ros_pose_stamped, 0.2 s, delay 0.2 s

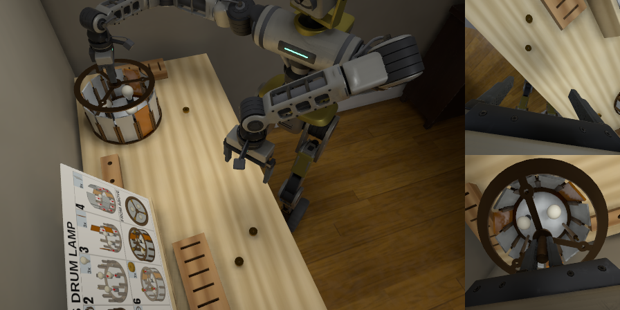R 365 -537 211, 1 0 -100, 70 72 1, 18. L 441 49 247, 0 0 -100, 0 -100 0, 110. Base. Camera 874 256 969, -50 -29 -81, -55 84 4
right_pose: {position: {x: 0.3647, y: -0.5372, z: 0.2109}, orientation: {x: 0.376, y: 0.926, z: 0.003, w: 0.002}}
right_gripper: {position: 0.0177}
left_pose: {position: {x: 0.4410, y: 0.0489, z: 0.2473}, orientation: {x: 1.000, y: 0.000, z: 0.000, w: 0.000}}
left_gripper: {position: 0.1100}
base: {forward: 0.0000, left: 0.0000, turn_left: 0.000}

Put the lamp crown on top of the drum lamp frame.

right_pose: {position: {x: 0.3641, y: -0.5393, z: 0.2036}, orientation: {x: 0.375, y: 0.927, z: 0.002, w: 0.001}}
right_gripper: {position: 0.0000}
left_pose: {position: {x: 0.4408, y: 0.0495, z: 0.2473}, orientation: {x: 1.000, y: 0.000, z: 0.000, w: 0.000}}
